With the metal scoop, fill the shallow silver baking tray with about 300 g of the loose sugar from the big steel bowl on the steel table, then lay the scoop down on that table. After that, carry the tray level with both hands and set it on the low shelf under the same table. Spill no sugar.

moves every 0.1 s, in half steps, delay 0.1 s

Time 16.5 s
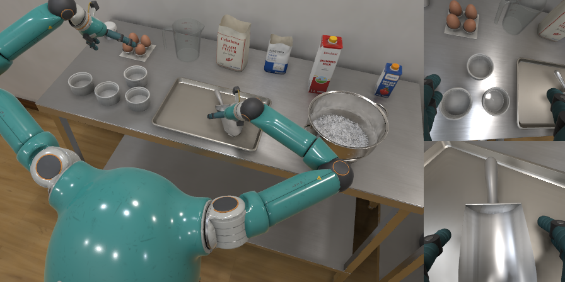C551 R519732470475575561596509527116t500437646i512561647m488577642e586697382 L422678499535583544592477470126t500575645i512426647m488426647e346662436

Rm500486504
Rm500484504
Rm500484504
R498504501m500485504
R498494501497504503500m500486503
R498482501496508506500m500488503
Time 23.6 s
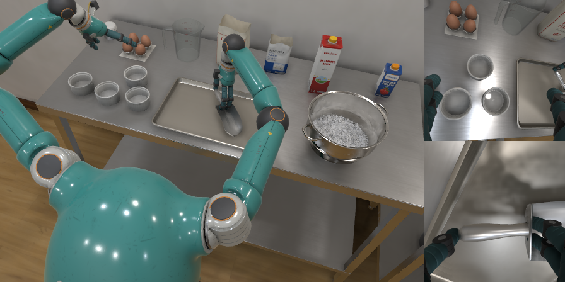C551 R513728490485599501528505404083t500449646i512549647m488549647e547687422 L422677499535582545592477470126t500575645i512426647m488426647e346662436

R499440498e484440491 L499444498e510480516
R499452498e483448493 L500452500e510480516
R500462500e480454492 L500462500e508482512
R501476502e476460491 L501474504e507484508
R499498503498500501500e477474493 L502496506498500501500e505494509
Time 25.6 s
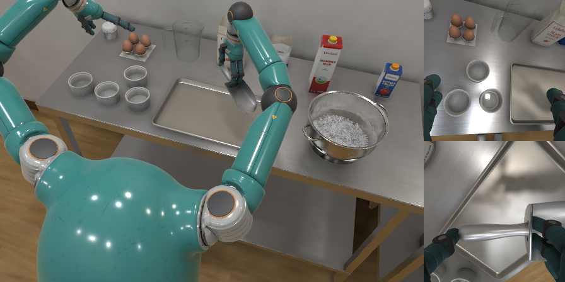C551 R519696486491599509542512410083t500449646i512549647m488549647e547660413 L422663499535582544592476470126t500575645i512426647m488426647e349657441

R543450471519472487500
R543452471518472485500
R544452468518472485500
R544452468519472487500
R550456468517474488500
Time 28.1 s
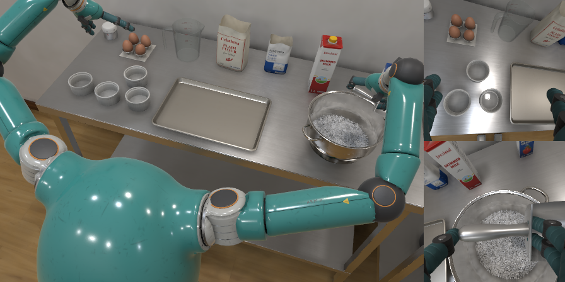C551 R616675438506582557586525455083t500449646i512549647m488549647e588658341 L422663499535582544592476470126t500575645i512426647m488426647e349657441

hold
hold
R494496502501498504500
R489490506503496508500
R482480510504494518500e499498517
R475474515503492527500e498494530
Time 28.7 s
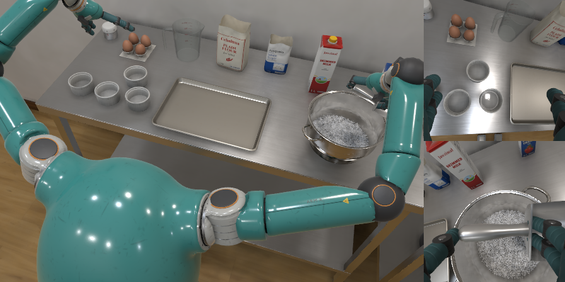C551 R615675438503582558586528457083t500449646i512549647m488549647e588658342 L422663499535582544592476470126t500575645i512426647m488426647e349657441

R470468517505492532500e500500538
R467468520505492534500e500504542
R467466520504490537500e496504544
R465468520504490537500e495504546
R467466520506490536500e494500544
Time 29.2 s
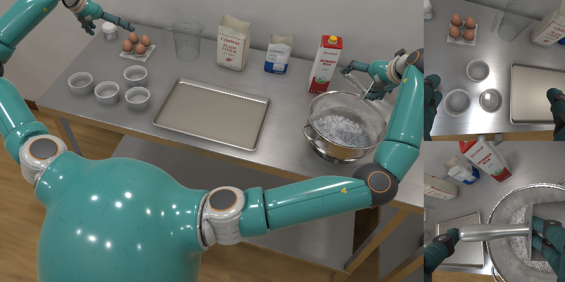C551 R607666443474575560577554465083t500449646i512549647m488549647e588658352 L422664499535582544592477470126t500575645i512426647m488426647e349657441

R465472520504490537500e493504547
R464462519505490534500e489498542
R464466519505492534500
R468474519505492534500 L500502500
R472478518506494532500
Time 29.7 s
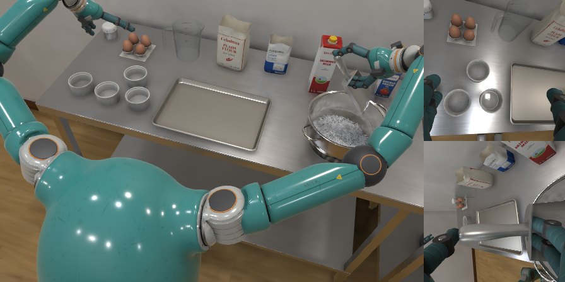C551 R597657448446559560557578474083t500449646i512549647m488549647e586659364 L422664499535582544592477470126t500575645i512426647m488426647e349657441

R484508516510502522500
R498538511514514510500
R513562506517524501500
R520580502518530496500
R518588502515530493500
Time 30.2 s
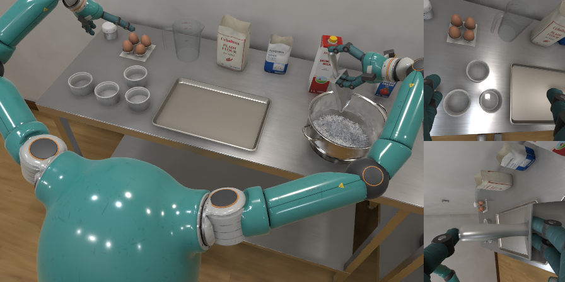C551 R594661453442543569542589481083t500449646i512549647m488549647e589666356 L422663499535582544592476470126t500575645i512426647m488426647e349657441

R514584504513526494500
R510578503511520494500
R507574502509514495500
R501566497504510494500
R496562493501508491500
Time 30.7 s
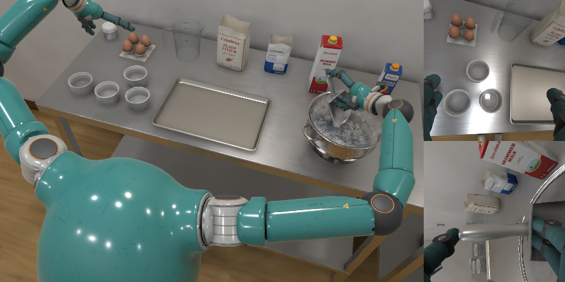C551 R597683454460536584542589482083t500449646i512549647m488549647e590667337 L422663499535582544592476470126t500575645i512426647m488426647e349657441

R485552480497506486500
R476544466492502484500
R473534458486496484500
R475526458481490487500
R481516462478484493500
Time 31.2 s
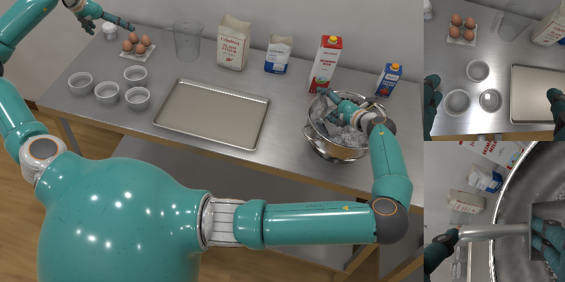C551 R593695449468543584553582478083t500449646i512549647m488549647e587660330 L422663499535582544592476470126t500575645i512426647m488426647e349657441

R488508470475478500500
R492504477472476505500
R499502484470476506500e516542541
R501502489470476504500
R504504494469476502500
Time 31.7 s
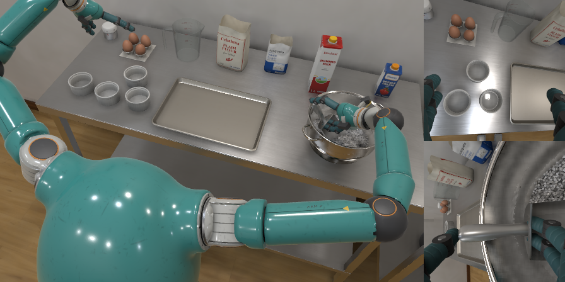C551 R589698441453559566559576474083t500449646i512549647m488549647e589664334 L422663499535582544592476470126t500575645i512426647m488426647e349657442

R508506499467480496500
R512508504468482492500
R512504511471488482500
R514498516475492475500
R511490520479496469500
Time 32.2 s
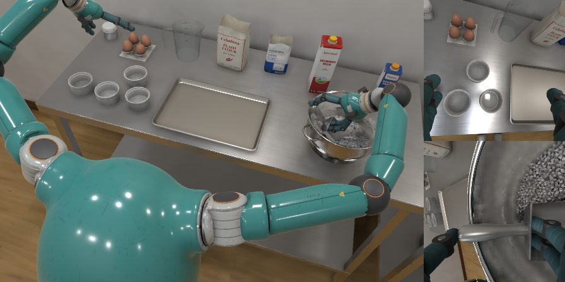C551 R591700442446575538568565466083t500449646i512549647m488549647e590673354 L422663500535582544592476470126t500575645i512426647m488426647e349657442

R505484520483500468500
R499482515486500471500
R495486510491500480500
R497492505496500489500
hold
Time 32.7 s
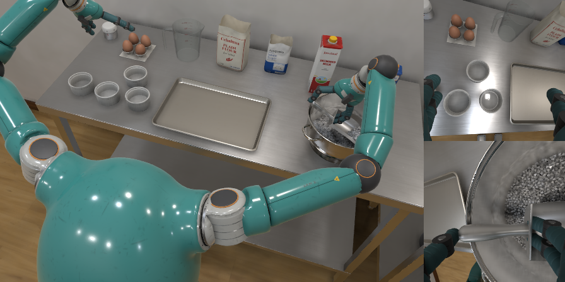C551 R593697445465590525581542459083t500449646i512549647m488549647e587669365 L422663499535582544592477470126t500575645i512426647m488426647e349657442

R500498500499500498500
hold
hold
hold
hold
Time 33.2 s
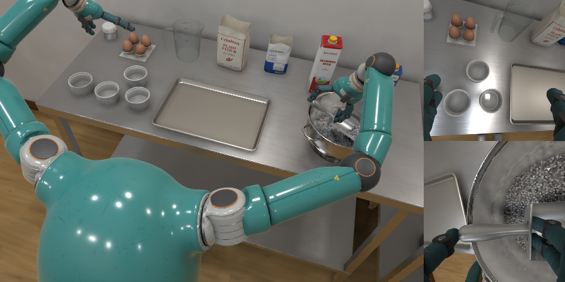C551 R593697446467591525581541459083t500449646i512549647m488549647e587669366 L422663499535582544592476470126t500575645i512426647m488426647e349657442

hold
R500498500499500498500
R498496501
R496482501497500492500
R493464504494500489500
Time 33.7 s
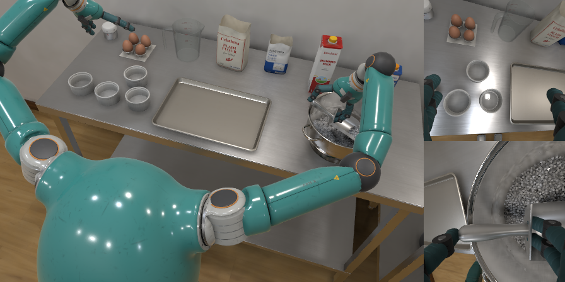C551 R593697446467591525582540459083t500449646i512549647m488549647e587668366 L422663499535582544592476470126t500575645i512426647m488426647e349657442

R483436512490502484500
R470418518489504480500
R448424528493506485500
R430446536497506491500
R415472541498506494500e477474533
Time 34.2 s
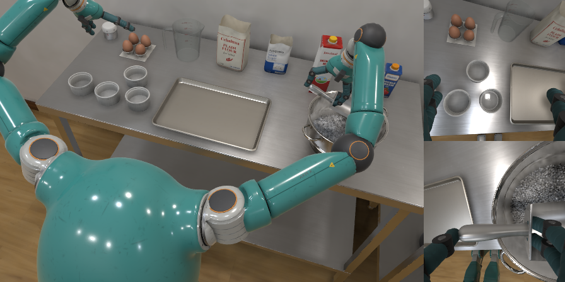C551 R586681450479596519585528454083t500449646i512549647m488549647e582661375 L422663499535582544592476470126t500575645i512426647m488426647e349657442

R403488543499504498500e479480530
R397496545e476490536
R393500547500502500500
R395500546
R397500545500502500500
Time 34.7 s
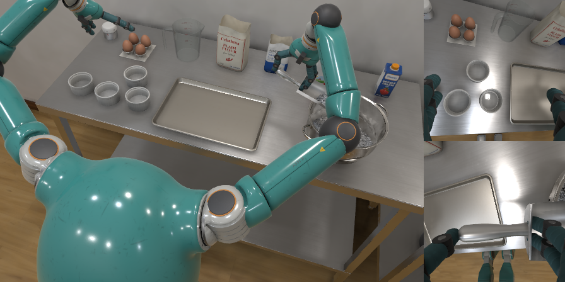C551 R561677461482596519583525451083t500449646i512549647m488549647e576657385 L422663499535582544592477470126t500575645i512426647m488426647e349657441

R398502541500502500500
R395510540501502502500
R396518537
R398522535503500501500
R397526533503500503500
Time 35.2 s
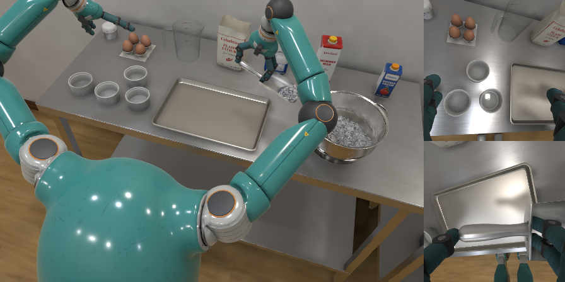C551 R533680473481596519582526449083t500449646i512549647m488549647e565657399 L422663499535582544592477470126t500575645i512426647m488426647e349657442

R401528531504500505500
R415528529505500509500
R434526524509500514500
R457524517514500523500
R473526513518500530500
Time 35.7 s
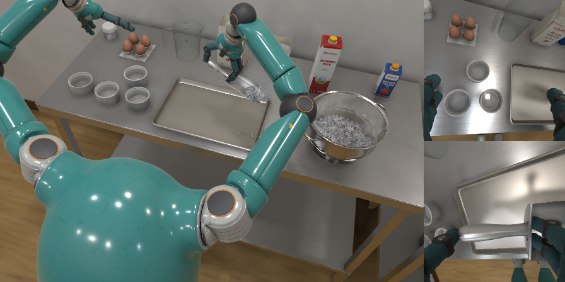C551 R509687482475594524580534451083t500449646i512549647m488549647e557661407 L422663500535582544592476470126t500575645i512426647m488426647e349657442

R483524512520500533500
R486522509520500533500
R495514504520500533500
R505504496520500533500
R518496490520500533500e547546450
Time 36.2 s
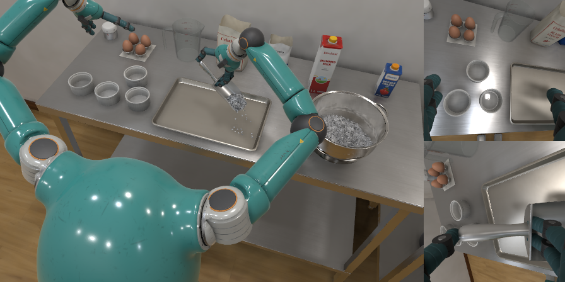C551 R503693485449576540565564460083t500449646i512549647m488549647e567676401 L422663500535582544592476470126t500575645i512426647m488426647e349657442

R526490485520498533500e545544445
R528488484520500533500
R524486483520500533500
R512492485519498532500
R502492489519500532500
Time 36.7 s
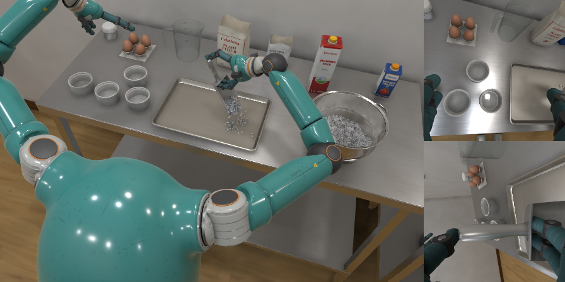C551 R508690482430548552541587474083t500449646i512549647m488549647e578689388 L422663499535582544592476470126t500575645i512426647m488426647e349657441

R491494492520500533500
R481494494520500533500
R468498498520500533500
R458500501522500533500
R445504506522500533500
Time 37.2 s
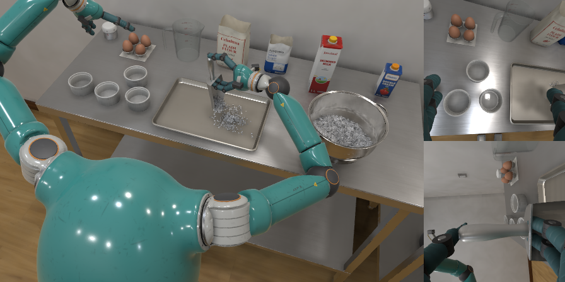C551 R505688480420515558513599492083t500449646i512549647m488549647e577706381 L422663499535582544592476470126t500575645i512426647m488426647e349657441

R437504509520500533500
R436504509520500533500
R440506510518500530500
R452504508514500523500
R468502505508500516500
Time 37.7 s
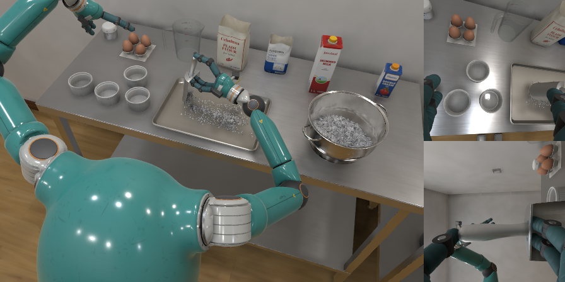C551 R489688482420480557483598511083t500449646i512549647m488549647e561730385 L422663499535582544592477470126t500575645i512426647m488426647e349657441

R485500501503500509500
hold
R500500500
hold
hold
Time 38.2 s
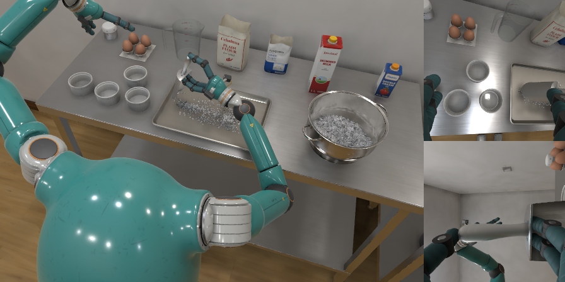C551 R485688483422471556475596514083t500449646i512549647m488549647e554735386 L422663499535582544592476470126t500575645i512426647m488426647e349657441

hold
hold
hold
R500500500503500501500
hold
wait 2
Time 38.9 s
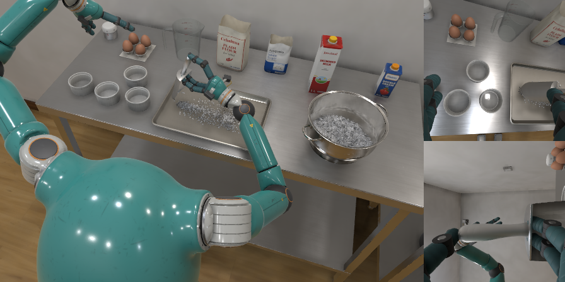C551 R485689483422471556475596515083t500449646i512549647m488549647e553736386 L422663499535582544592476470126t500575645i512426647m488426647e349657441

R500498500
R500498500499500498500
R501496502496500495500
R501494504492500490500
R504492505489500480500
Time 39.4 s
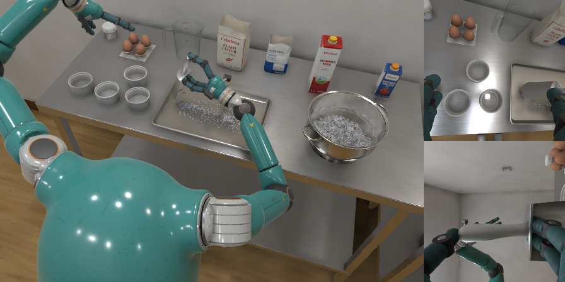C551 R485688483422474557478597513083t500449646i512549647m488549647e557732386 L422663499535582544592476470126t500575645i512426647m488426647e349657441

R506490506485498474500
R507488508482498470500
R507488508481500468500
R508488510481500468500
R510490509481500468500
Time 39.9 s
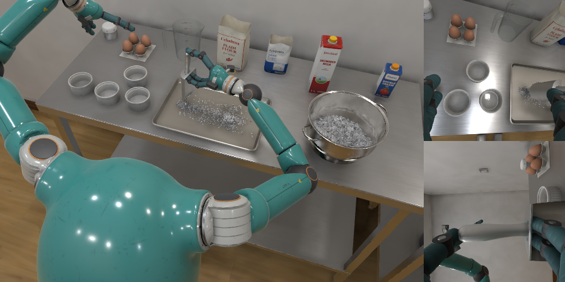C551 R486686485418500558500600500083t500449646i512549647m488549647e569712390 L422663499535582544592476470126t500575645i512426647m488426647e349657441

R510498509480500467500
R507502508480500467500
R507508508481500468500
R507510508481500468500
R508514510480500467500
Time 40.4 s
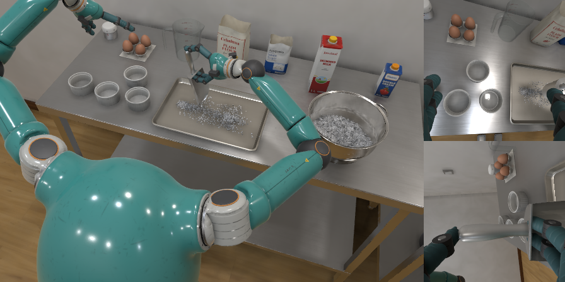C551 R489687487424534555529594482083t500449646i512549647m488549647e572690395 L422663499535582544592476470126t500575645i512426647m488426647e349657441

R505512509482500466500
R508510506481500468500
R516500503482500472500
R532480495489502479500
R548462486493504485500
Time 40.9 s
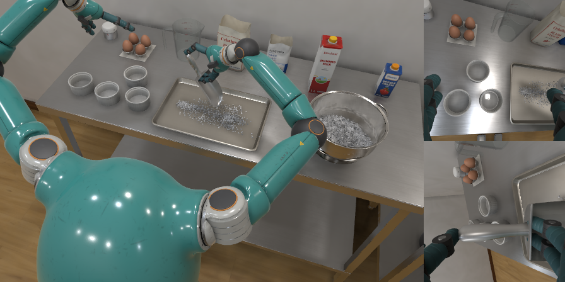C551 R492690489438563546554578467083t500449646i512549647m488549647e566676402 L422663499535582544592476470126t500575645i512426647m488426647e349657441

R564444478495504491500
R571432474496504495500
R575426472
R577430472499504498500
R581440471500504500500
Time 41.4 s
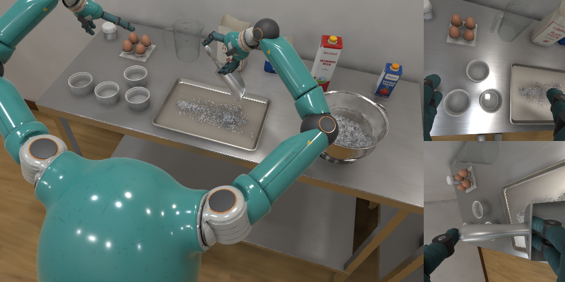C551 R509675483444570545558572462083t500449646i512549647m488549647e571666396 L422663499535582544592476470126t500575645i512426647m488426647e349657441

R588450468503504503500
R594466466505504509500
R599476467508504510500e538502438
R600480466508504512500
R600478464508504512500
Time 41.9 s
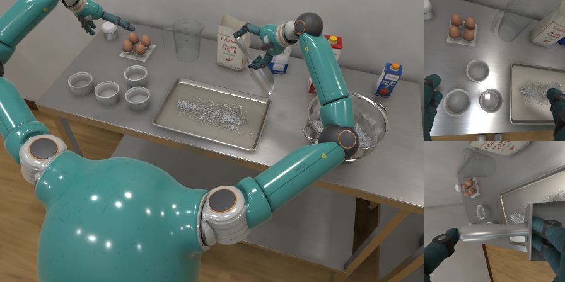C551 R533663474443565550553576462083t500449646i512549647m488549647e579664383 L422663499535582544592476470126t500575645i512426647m488426647e349657441

R600480464508504512500
R600478464508504512500
R600480464508504512500
R600480464508504512500
R600482464508504510500
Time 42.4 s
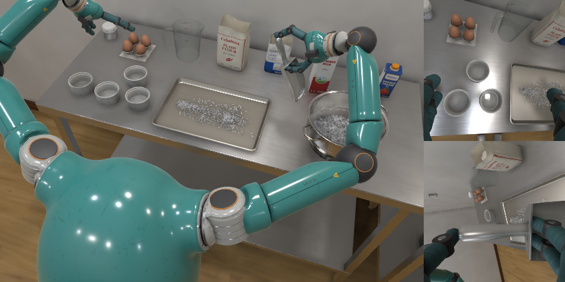C551 R559657464438553558542585467083t500449646i512549647m488549647e586666369 L422663499535582544592476470126t500575645i512426647m488426647e349657441

R599480467508504510500
R595480468508504512500
R587484471508504510500
R564488476504504507500
R539490485504502505500
